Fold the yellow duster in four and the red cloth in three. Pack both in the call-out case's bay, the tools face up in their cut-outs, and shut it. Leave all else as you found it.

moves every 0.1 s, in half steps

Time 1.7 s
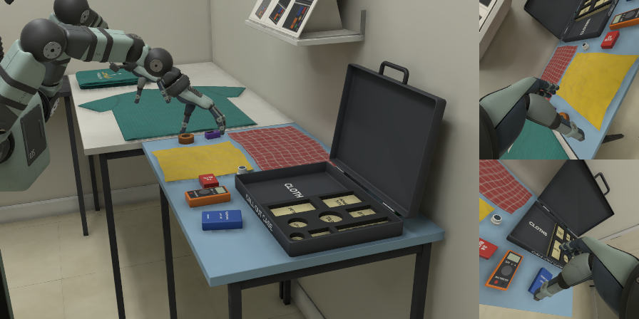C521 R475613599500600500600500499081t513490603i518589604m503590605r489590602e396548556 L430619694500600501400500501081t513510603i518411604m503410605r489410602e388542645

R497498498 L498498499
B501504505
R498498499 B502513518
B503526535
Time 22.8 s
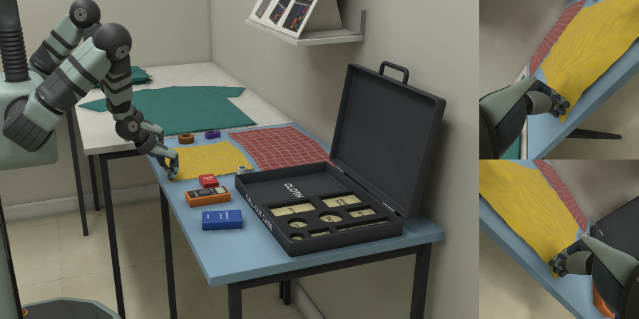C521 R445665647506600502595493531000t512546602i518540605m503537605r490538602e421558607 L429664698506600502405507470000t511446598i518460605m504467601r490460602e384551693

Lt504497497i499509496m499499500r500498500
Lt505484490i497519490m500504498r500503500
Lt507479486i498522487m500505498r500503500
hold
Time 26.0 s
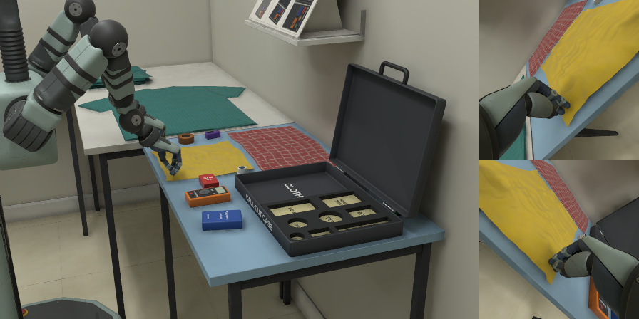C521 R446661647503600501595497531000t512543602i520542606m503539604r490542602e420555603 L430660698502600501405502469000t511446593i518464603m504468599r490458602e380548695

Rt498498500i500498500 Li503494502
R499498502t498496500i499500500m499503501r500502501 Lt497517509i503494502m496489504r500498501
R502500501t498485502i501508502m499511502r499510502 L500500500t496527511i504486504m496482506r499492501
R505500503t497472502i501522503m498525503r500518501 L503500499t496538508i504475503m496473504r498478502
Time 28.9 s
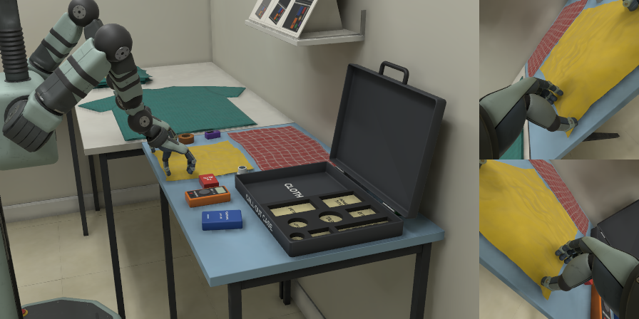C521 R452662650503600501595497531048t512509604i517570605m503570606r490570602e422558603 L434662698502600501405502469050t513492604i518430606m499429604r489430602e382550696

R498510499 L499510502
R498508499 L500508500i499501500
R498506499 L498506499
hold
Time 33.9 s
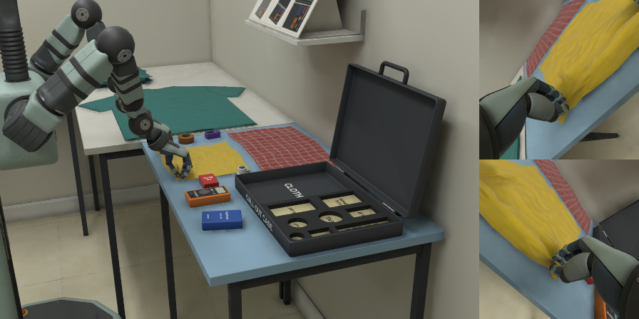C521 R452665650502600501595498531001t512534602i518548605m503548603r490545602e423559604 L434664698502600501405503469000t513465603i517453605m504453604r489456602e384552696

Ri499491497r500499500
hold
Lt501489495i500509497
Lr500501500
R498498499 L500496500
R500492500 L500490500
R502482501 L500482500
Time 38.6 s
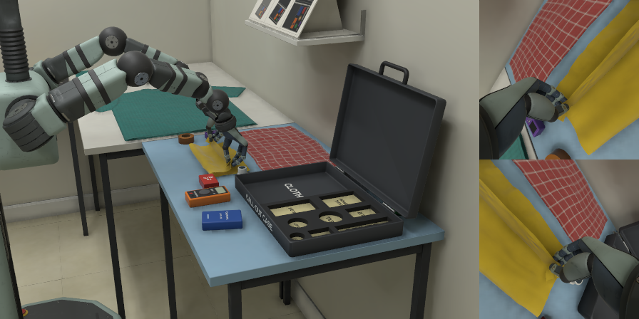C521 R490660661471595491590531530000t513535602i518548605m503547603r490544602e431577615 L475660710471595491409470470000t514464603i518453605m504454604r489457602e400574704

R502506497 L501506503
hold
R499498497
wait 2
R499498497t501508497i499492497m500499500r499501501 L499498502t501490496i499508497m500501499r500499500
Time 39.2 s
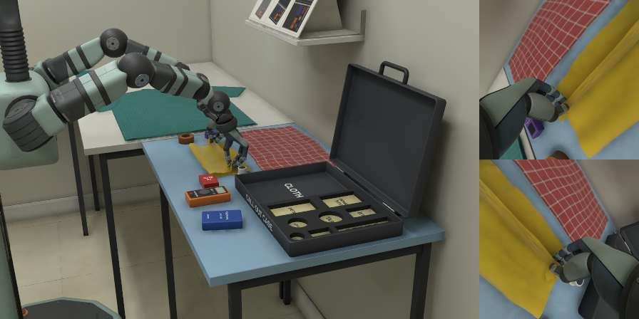C521 R491661661471595491590531530000t513535602i518548605m503547603r490544602e431578615 L475661710471595491409469471000t514464603i518453605m504454604r489457602e400575704

R501498498t500497501i499502500m500507502r499509502 L501496503t500502500i499498500m499493501r499490501
R504496498499500497500t499482502i500515500m500516502r499520501 L502496504501500498500t499518502i500484501m499482502r500478501
R504496498500500496500t499474502i500520500m500520501r500522499 L502494504502500497500t499526502i500478500m500479501r500476500
R503494502502500497500i500518500m500516500 L503494502500500496500t499523501i500481500m500484500r501484499
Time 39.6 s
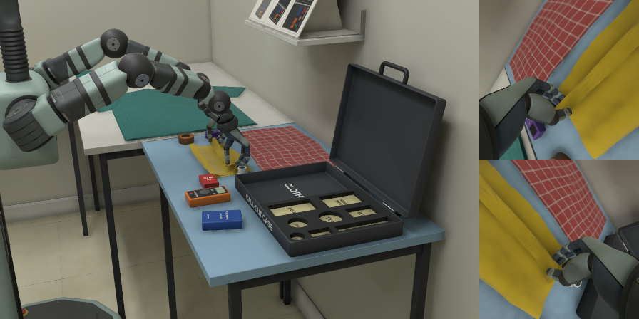C521 R492660661472596491591529530027t513521604i518561606m503561605r489561603e431578616 L476660711472596491409470470026t513478604i518440606m503438606r489438603e401576704

R503494502502500497500i500509500r501509499 L504494500500500496500r500491499
R503496502502500497500 L504496500502500497500
R503496502502500497500 L504496500502500497500t500502500r500498500
R503496502500500496500 L504494500500500496500
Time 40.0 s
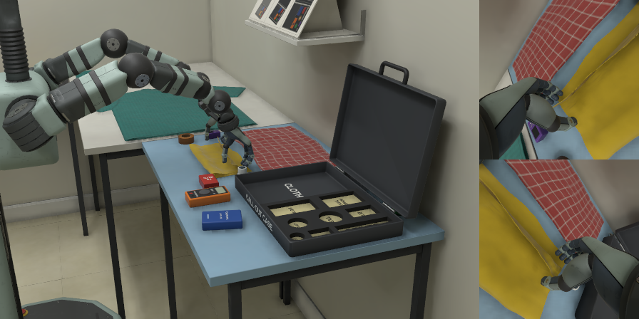C521 R493660661475596492592527530048t513509604i518570606m503570605r490570602e431578615 L478660712474596492408473470048t512491604i518430605m503431605r489430602e401576704

R503496502500500496500 L503494502500500496500
R504494500 L503496502502500497500
R504494500502500497500 L503496502502500497500
R504496500502500497500 L504496500500500496500
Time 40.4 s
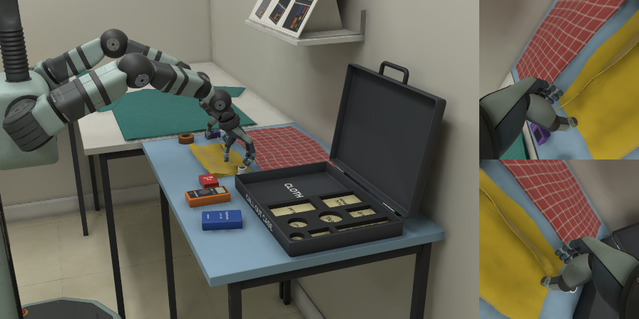C521 R495659662477597493592524530048t513509604i518570606m503570605r490570602e431578616 L480659712477597493408476470049t512491604i518430605m503430605r489430602e401576704

R503496502502500497500 L504494500500500496500
R503496502500500496500 L503494502
R502496501 L502496501501500498500
R500496500501500498500 L500498500501500498500
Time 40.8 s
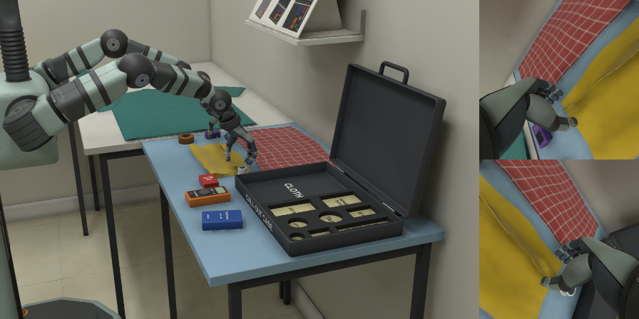C521 R496658662480598493593522530049t513509604i518570606m503570605r490570602e431578616 L481658712479598493407478470049t512491604i518430605m503430605r489430602e401576704

R500498500501500498500 L500498500501500498500
hold
hold
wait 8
L496498500
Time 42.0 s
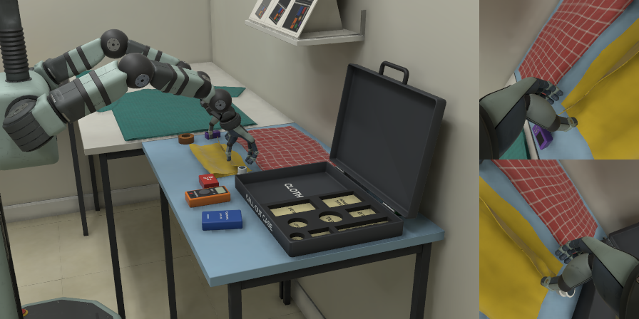C521 R497658663480598494593521530049t513509604i518570606m503570605r490570602e431578616 L481658713480598494407479470049t512491604i518430605m503430605r489430602e401576704

hold
hold
R493498496500500496500 L495498497500500496500
R489500496503500490500 L493500496503500490500
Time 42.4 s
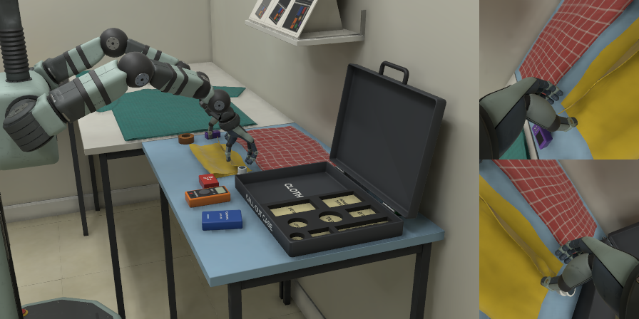C521 R496659662482598494593519530049t513509604i518570606m503570605r490570602e431577615 L481658712482598494407481470049t512491604i518430605m503430605r489430602e400575704

R483500497507500481500 L491502495506500482500
R481502500509500473500e502484473 L492504493507500476500
R486506503509500470500e502492480 L494504494508500475500
R491508507508500472500e502500492 L494506494508500475500
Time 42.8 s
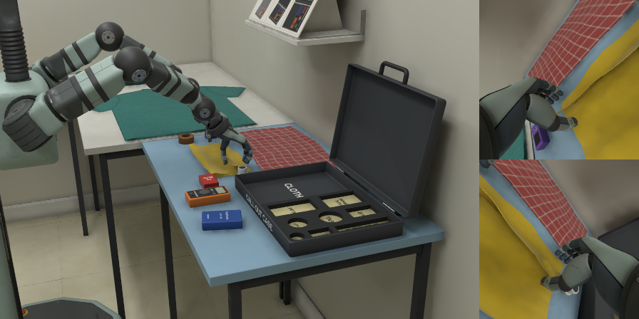C521 R494660663502600501595498531049t513509604i518570606m503570605r490570602e431573610 L480659711499600500405499469049t512491604i518430605m503430605r489430602e398570703

R498510511507500476500 L499508495508500479500
R503510511506500482500 L502508497506500482500
R508506510503500490500 L507506497504500486500
R514502508 L509502496503500490500
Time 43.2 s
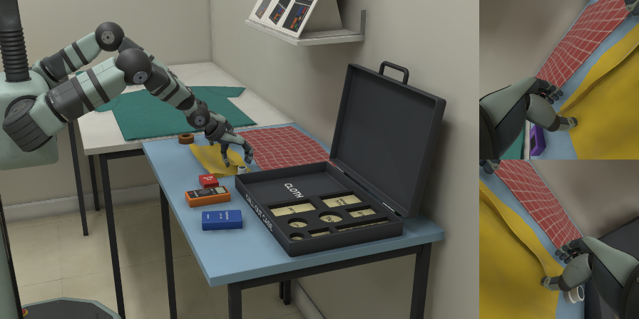C521 R496662665513599504594486531049t513509604i518570606m503570605r490570602e431574610 L482661711512599504406512470049t512491604i518430605m503430605r489430602e398570702

R516498508501500498500 L512500500
R516498508 L513500501501500498500
R515500506 L514500504
R516500505 L516498505
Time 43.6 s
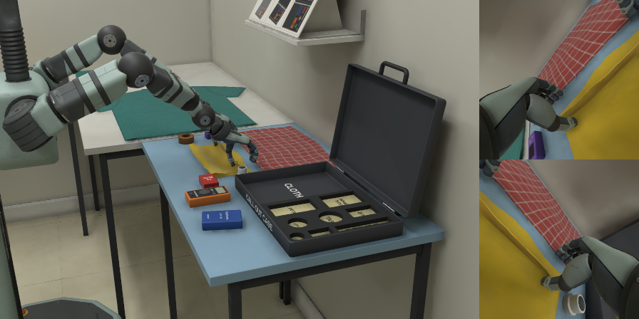C521 R500662667513599505594486530049t513509604i518570606m503570605r490570602e432577612 L486661711513599505406514470049t512491604i518430605m503430605r489430602e399573701

R518496506 L516498505
R516498505 L514498504
R516498505 L514498504
R516498505 L513500505
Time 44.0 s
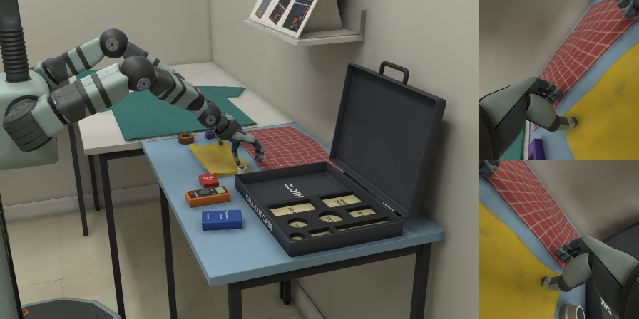C521 R504661668513599505594486531049t513509604i518570606m503570605r490570602e433580614 L489661712513599505406514470049t512491604i518430605m503430605r489430602e401575702

R518498506 L515500506
R516500505 L515498506
R514500504 L511498504
R512498503 L510498503
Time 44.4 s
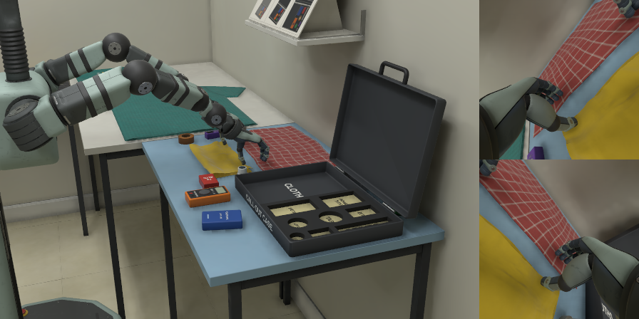C521 R508662670513599505594486531049t513509604i518570606m503570605r490570602e433583616 L493661714513599505406514470049t512491604i518430605m503430605r489430602e402579702

R508498502 L508498502
R503498502 L503500502
R502498501
L500498500
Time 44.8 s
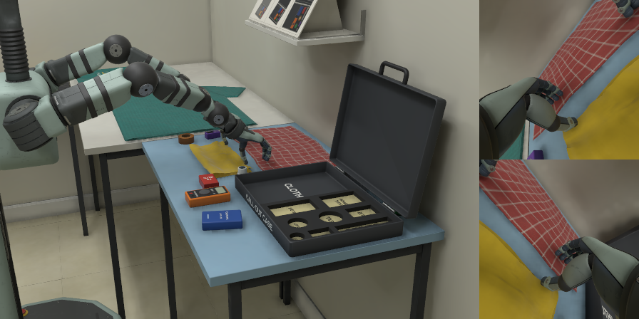C521 R509662670513599505594486531049t513509604i518570606m503570605r490570602e433584617 L494662714513599505406514470049t512491604i518430605m503430605r489430602e403580702

hold
hold
R492486498499494502500 L491486499499502502500
R487472495498486503500 L486474503498506503500
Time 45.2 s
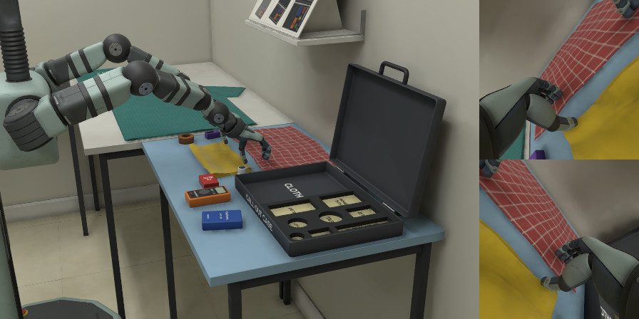C521 R509660670512599505593487534049t513509604i518570606m503570605r490570602e433583616 L494660714512599504405513471049t512491604i518430605m503430605r489430602e402579702

R481464493498478503500 L480464507498510503500
R476466493499470506500 L476462509500516504500
R476474493500464504500 L477466514500522504500
R477484491499464502500 L478476517501524505500
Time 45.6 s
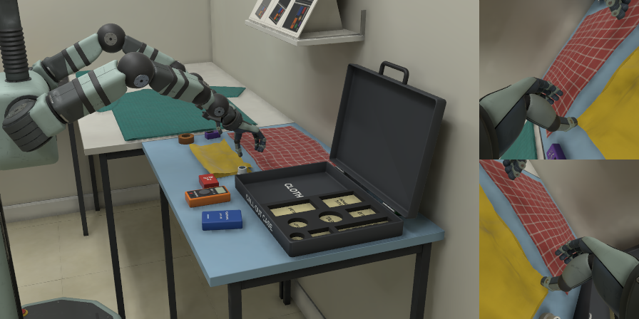C521 R504654668508600506583490555049t513509604i518570606m503570605r490570602e433576609 L489653717509600502402509484049t512491604i518430605m503430605r489430602e398572706

R479488492499466502500 L479482520502524504500
R480490490498464503500 L479482523502528504500
R479490492499464502500 L478484524504530505500
R479492492499466502500 L479484527505530503500
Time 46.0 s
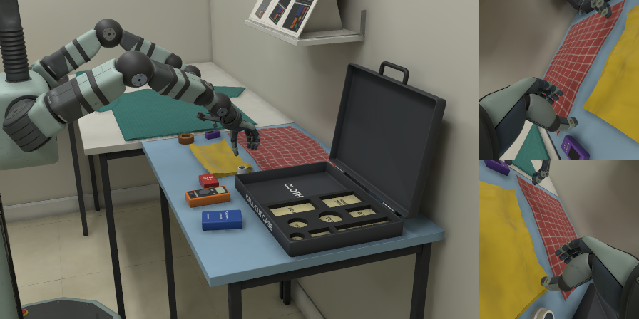C521 R500652667505600506565492575049t513509604i518570606m503570605r490570602e433574602 L485649722506600504400506505049t512491604i518430605m503430605r489430602e395569713

R480494490499466502500 L479486527503530502500
R479494492499464502500 L479488527503532502500
R481494493499464502500 L482490526504532505500
R482496491499464502500 L482490526504532505500
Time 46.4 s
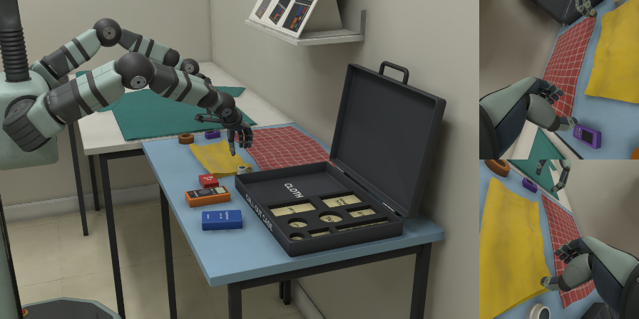C521 R496651665503600506542494590049t513509604i518570606m503570605r490570602e434574599 L481647728504600506405503530049t512491604i518430605m503430605r489430602e392570719

R480498490499466502500 L481492524503534502500
R480498490500466500500 L481492524504534500500
R479498492500464500500 L481492524505532503500
R481498493497464501500 L484492519503532502500
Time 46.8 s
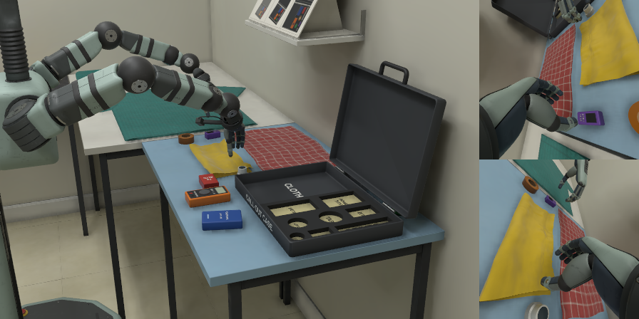C521 R492651663501600505516494598049t513509604i518570606m503570605r490570602e435577597 L477645733504600508415500553049t512491604i518430605m503430605r489430602e391573725

R482498491497464501500 L485494517504532500500
R482498491500464500500 L485496517505530496500
R482498491500466500500 L485496514505530496500
R482498491497466501500 L486494512503532495500
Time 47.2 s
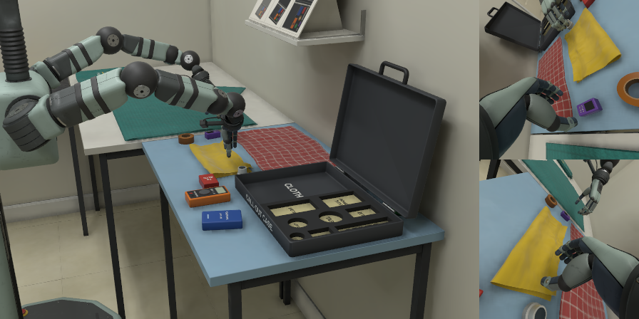C521 R488651662500600504489496599049t513509604i518570606m503570605r490570602e436580597 L475644737509599510430499572049t512491604i518430605m503430605r489430602e391578730

R484500492497468501500 L488496512503530495500
R487500495498474499500 L490498513503524495500
R489500496500480500500 L491498507503518495500
R490496497500486500500 L492498502502512497500
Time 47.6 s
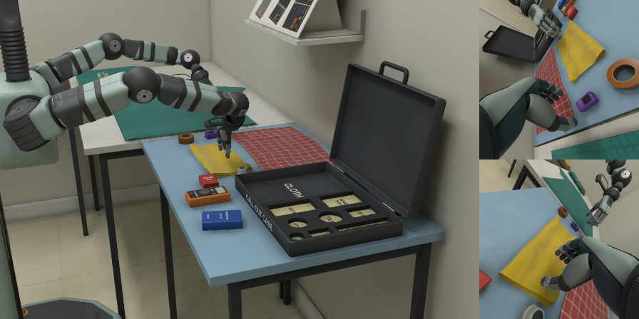C521 R486651661499600503471497596049t513509604i518570606m503570605r490570602e437583599 L474644740514599510444500583049t512491604i518430605m503430605r489430602e391584734

R493498496 L494496499501508498500
R495498497500498500500
hold
hold
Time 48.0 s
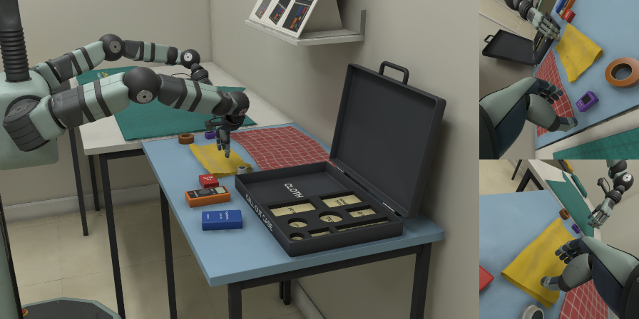C521 R486651660499600503469497595049t513509604i518570606m503570605r490570602e438584599 L473644740515598510446500584049t512491604i518430605m503430605r489430602e391585735

R498500499
hold
L498498496
L497498493
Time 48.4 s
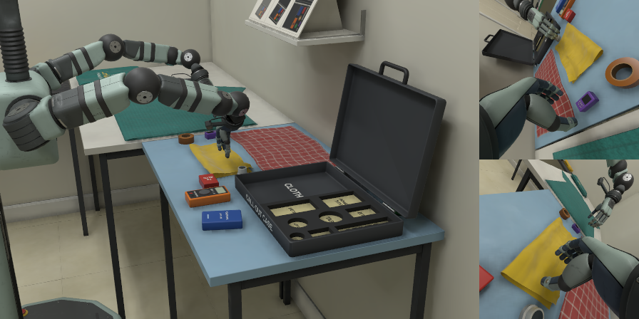C521 R486651660499600503469497595049t513509604i518570606m503570605r490570602e438584599 L474644740515598510446500584049t512491604i518430605m503430605r489430602e391585735

hold
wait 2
R496498500
R494498499 B501500500
R492498498 B502500500
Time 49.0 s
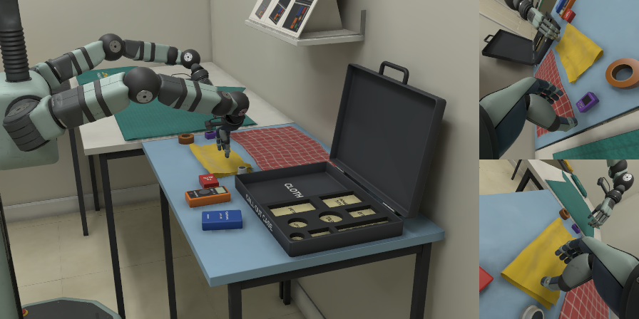C521 R486651661499600503469497595049t513509604i518570606m503570605r490570602e438583599 L474644739515598510446500584049t512491604i518430605m503430605r489430602e391584735

R492500498 B503499500
R490500497 B504499500
R489498496 B505499500
R486498496 B506499500
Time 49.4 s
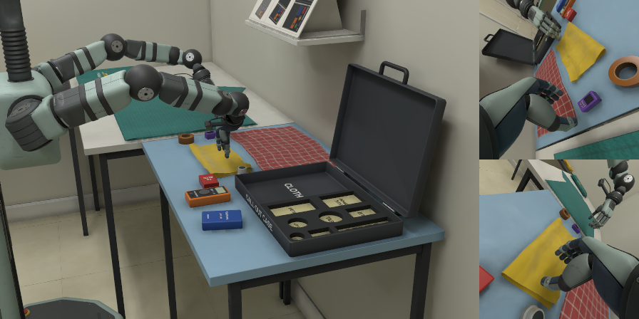C521 R486651660499600503469497595049t513509604i518570606m503570605r490570602e439582598 L475644739515598510446500584049t512491604i518430605m503430605r489430602e393584735

R483498497 B507499500
R480498498 B508499500
R479498497 B509499500
R477500496 B510499499
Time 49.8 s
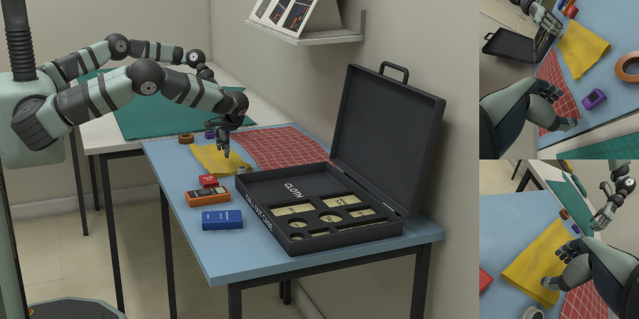C521 R485651661499600503469497595049t513509604i518570606m503570605r490570602e441578598 L479644740515598510446500584049t512491604i518430605m503430605r489430602e396584736

R477498496 B511499499
R475498495 B511498500
R474498494 B512498500
R471498494 B513498500
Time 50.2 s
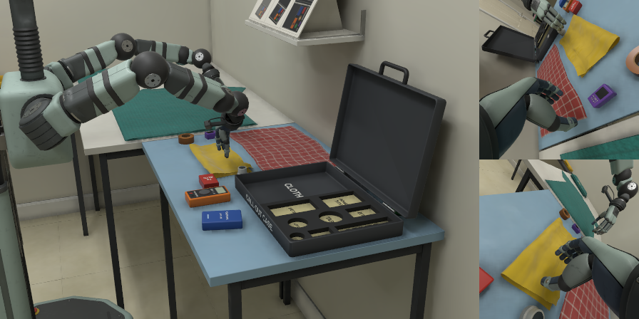C521 R485651660499600503469497595049t513509604i518570606m503570605r490570602e444573597 L484644741515598510446500584049t512491604i518430605m503430605r489430602e401584736

R473498495 B513498499
R471500494 B514498499
R469500493e493488489 B515498500
R468498495 B515498500
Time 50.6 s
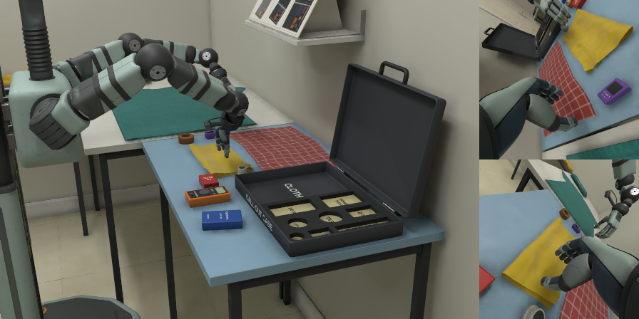C521 R486651660499600503470497595049t513509604i518570606m503570605r490570602e448569596 L490644742515598510446500584049t512491604i518430605m503430605r489430602e407584737

R466498494 B515498500
R466498494 L497498498 B516498499
R464498495 B517498499
R465500496 B517498500
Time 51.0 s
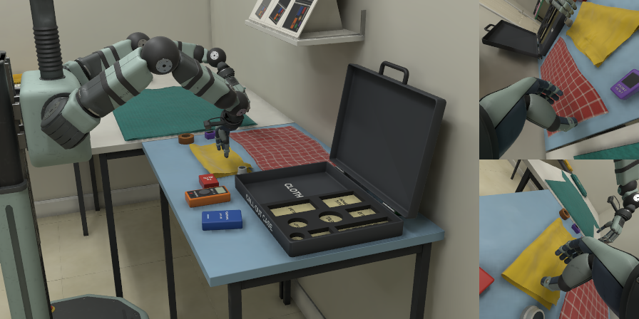C521 R485651660499600503470497595049t513509604i518570606m503570605r490570602e452564596 L497644743515598510446500584049t512491604i518430605m503430605r489430602e415585739

R466498494500498500500 B516498500
R465498493 B516497499
R464498495 B517497499
R466498494 B517498500
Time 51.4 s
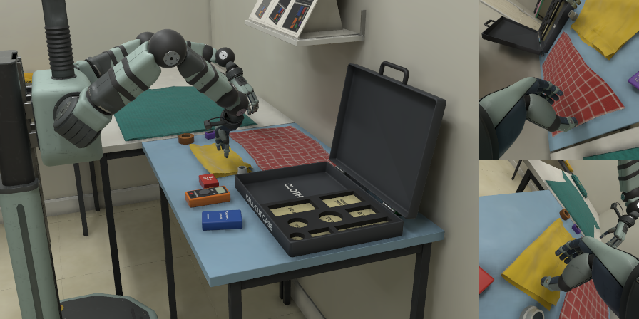C521 R485651660500600503469497595049t513509604i518570606m503570605r490570602e456561596 L505644744515598510446500584049t512491604i518430605m503430605r489430602e422585740

R466500494 B516498500
R464498495 B516498500
R464498495 B516498499
R466498494 B516498499
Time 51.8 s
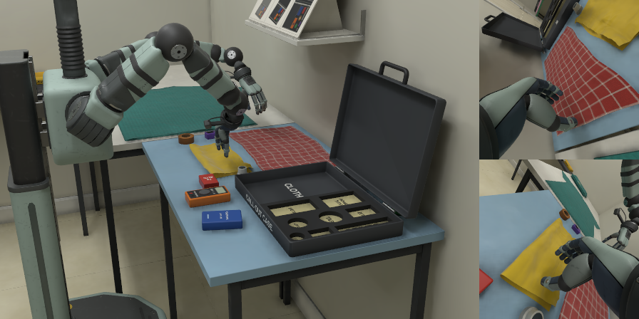C521 R485651660499600503469497595049t513509604i518570606m503570605r490570602e460557596 L512644745515598509446500584049t512491604i518430605m503430605r489430602e429585741

R466500494 B516497500
R469500493 B515497500
R469498493 B515498499
R471498494 B515498499
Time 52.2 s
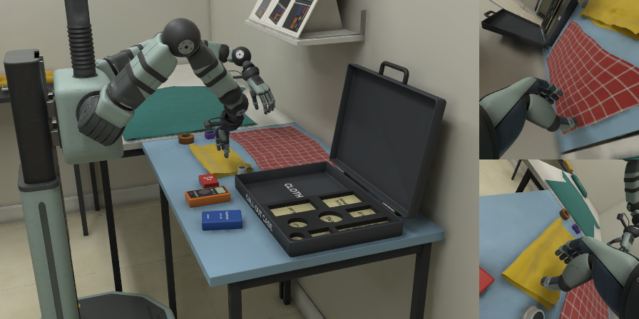C521 R485651660499600502470497595049t513509604i518570606m503570605r490570602e464554596 L519644746515598510446500584049t512491604i518430605m503430605r489430602e436585742

R472498497 B514498500
R473498495 B513498500
R473498495 B512499500
R474500496 B512499500
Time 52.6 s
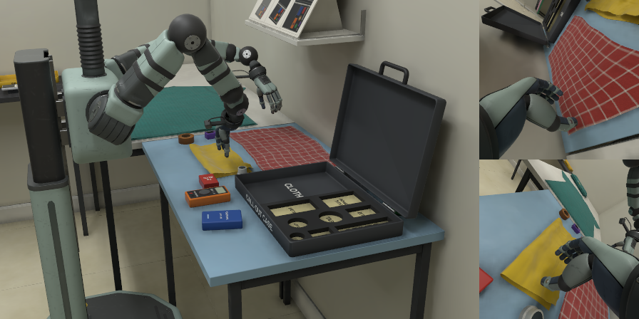C521 R486651660499600502470497595049t513509604i518570606m503570605r490570602e468552596 L525644747515598510446500584049t512491604i518430605m503430605r489430602e442585743

R477500496 B511498500
R477498496 B510498499
R480498495 B509499499
R481498496 B509499500
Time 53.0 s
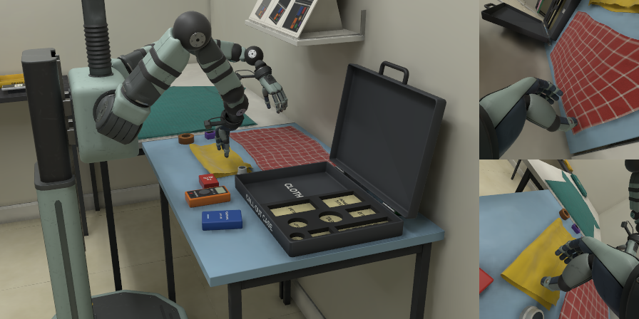C521 R486651660499600503470497595049t513509604i518570606m503570605r490570602e471551596 L530644747515598510447500585049t512491604i518430605m503430605r489430602e447585744

R483498497 B508499500
R485500498 B506499500
R488500497 B505499500
R488498497 B505499500
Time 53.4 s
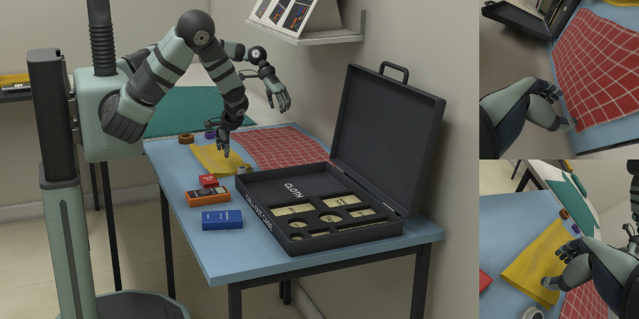C521 R486651660499600502470497595049t513509604i518570606m503570605r490570602e473550597 L533644748515598509446500584049t512491604i518430605m503430605r489430602e450585744

R490498497 B504500500
B502500500
R496500500 B501500500
hold
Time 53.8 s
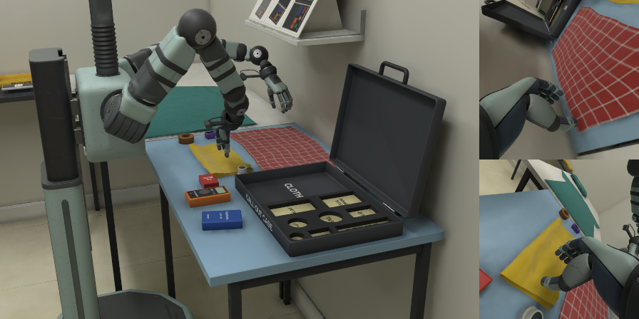C521 R486651660499600502470497595049t513509604i518570606m503570605r490570602e474550597 L534644748515598509447500584049t512491604i518430605m503430605r489430602e451585745

hold
hold
R500504500
R500508500
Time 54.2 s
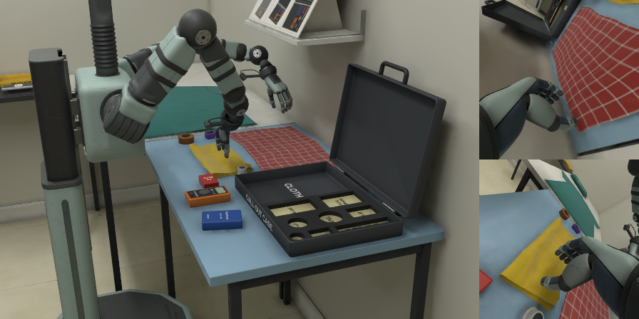C521 R486652661499600502470497595049t513509604i518570606m503570605r490570602e474550597 L534644748515598509447500584049t512491604i518430605m503430605r489430602e451585745

R500512500
R503516499
R503518499
R500518500
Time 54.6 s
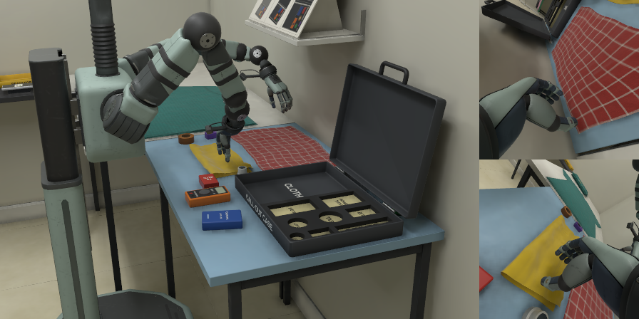C521 R486655661499600502470497595049t513509604i518570606m503570605r490570602e476552599 L534644748515598509447500584049t512491604i518430605m503430605r489430602e451585745

R500516500
R501518498
R501518498
R500518500500498500500
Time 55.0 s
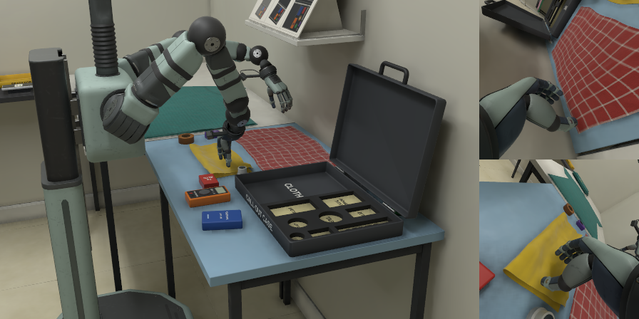C521 R487659661499600502470497595049t513509604i518570606m503570605r490570602e479555600 L534644748515598509447500584049t512491604i518430605m503430605r489430602e451585745

R498518499
R498518499
R498516499
R498514499
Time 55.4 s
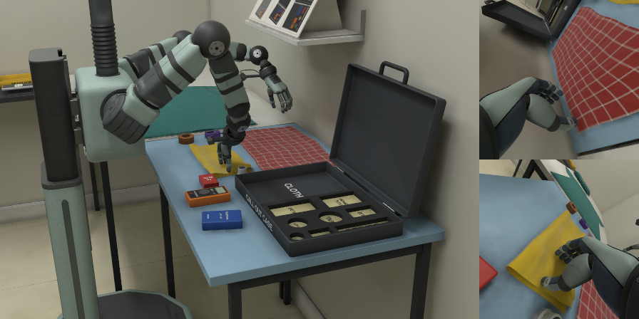C521 R487663661499600502469497595049t513509604i518570606m503570605r490570602e482557602 L534644748515598509447500584049t512491604i518430605m503430605r489430602e451585745

R498510499
R499506497
hold
hold
hold
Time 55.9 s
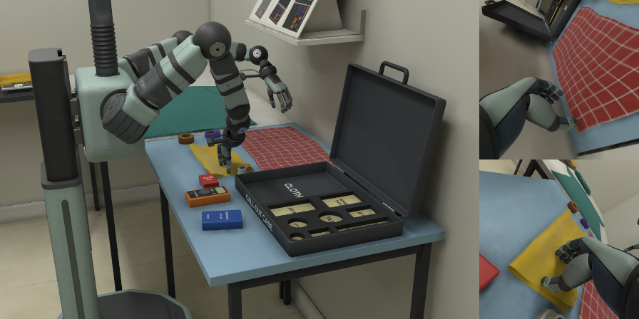C521 R487664661499600502469498595048t513509604i518570606m503570605r490570602e482558602 L534644748515598509447500584049t512491604i518430605m503430605r489430602e451585745

Rt500505501i500497500m500497501r500497500
Rt500508500i500493500m500493500r500493500
Rt500512500i500490500m500490500r500490500
R498504499t500509500m500495500
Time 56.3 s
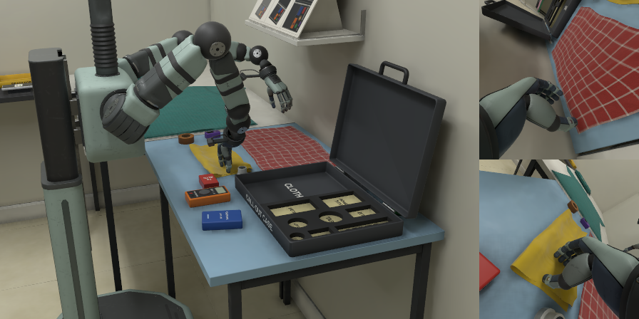C521 R487664661499600502469498595034t512515604i518562606m503562605r490562602e482558602 L534644748515598509447500584049t512491604i518430605m503430605r489430602e451585745

Rt500505500i500498500m500499500r500494500
Rt500499500i500498500m500499500r500499500
Rt500503500i500497500m500495500r500498500
Rt500505500r500498500
hold
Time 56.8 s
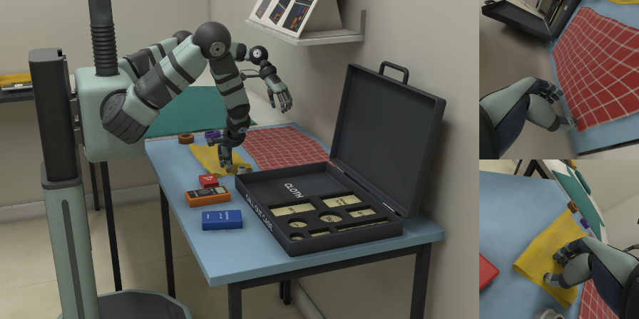C521 R487664661499600502469498595028t512517605i518558606m503558605r490558602e482558602 L534644748515598509447500584049t512491604i518430605m503430605r489430602e451585745

Rt500503500i500499500m500499500
Rt501505499i500496499m500498499r500496500
Rt501509498i500494498m500497499r500493500
Rt501509498i500494499
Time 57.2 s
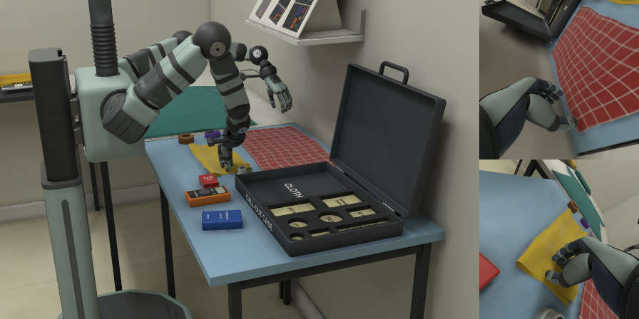C521 R487664661499600502469498595018t513523603i518552604m503555605r490552602e482558602 L534644748515598509447500584049t512491604i518430605m503430605r489430602e451585745

hold
Rm500498500r500498500
Rt500501500r500498500
Rt500499501
R498498499t500498501i500501500r500498500
